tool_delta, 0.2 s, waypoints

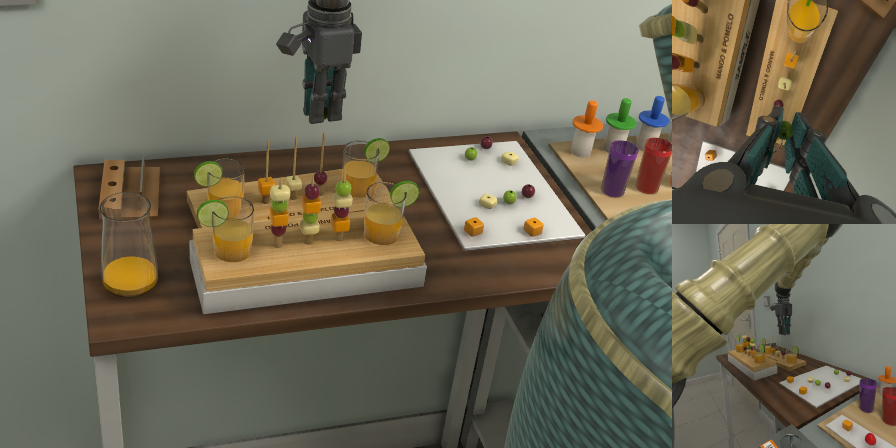R 35 780 1359, 1 100 0, -34 0 94, 15. Base. Camera 955, 4 59 80, 100 -7 0

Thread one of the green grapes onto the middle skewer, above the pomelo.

R535492500500501500494 B500500500
